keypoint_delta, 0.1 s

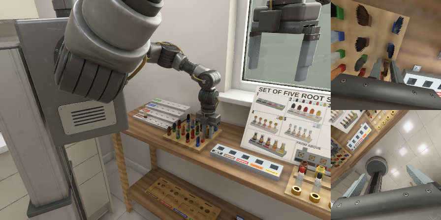R 226 113 436, 0 100 0, 38 0 -92, 110. L 178 548 886, 0 100 0, 77 0 -64, 25. Base. Camera 584, -2 41 91, 100 6 0

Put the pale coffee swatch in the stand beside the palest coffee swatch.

R500500500 L500500500482501515518501485 B500500500
